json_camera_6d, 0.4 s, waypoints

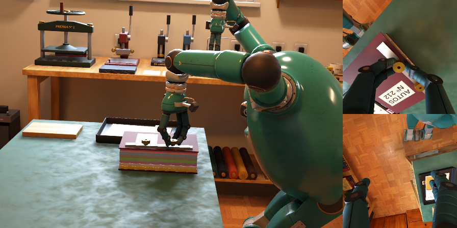R 175 -234 1965, -5 97 25, -21 23 -95, 126, tips 0 -75 146, 12 74 147, -12 74 147. L 3 78 1459, -6 97 25, -71 13 -70, 15, tips 0 16 145, 12 -16 146, -12 -15 146. Base. Camera 538, 5 -97 -25
{"right": {"position": [0.175, -0.234, 1.965], "rotation": [0.976, 0.101, -0.190, -0.209, 0.233, -0.950], "gripper": 0.126, "thumb": [0.000, -0.075, 0.146], "index": [0.012, 0.074, 0.147], "middle": [-0.012, 0.074, 0.147]}, "left": {"position": [0.003, 0.078, 1.459], "rotation": [0.705, 0.221, -0.673, -0.706, 0.133, -0.696], "gripper": 0.015, "thumb": [0.000, 0.016, 0.145], "index": [0.012, -0.016, 0.146], "middle": [-0.012, -0.015, 0.146]}, "base": [0.000, 0.000, 0.000]}

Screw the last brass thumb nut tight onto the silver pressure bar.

{"right": {"position": [0.175, -0.234, 1.965], "rotation": [0.976, 0.101, -0.190, -0.209, 0.233, -0.950], "gripper": 0.126, "thumb": [0.000, -0.075, 0.146], "index": [0.012, 0.074, 0.147], "middle": [-0.012, 0.074, 0.147]}, "left": {"position": [0.002, 0.076, 1.462], "rotation": [-0.109, 0.246, -0.963, -0.992, -0.086, 0.090], "gripper": 0.000, "thumb": [0.000, 0.005, 0.140], "index": [0.012, -0.008, 0.143], "middle": [-0.012, -0.008, 0.143]}, "base": [0.000, 0.000, 0.000]}
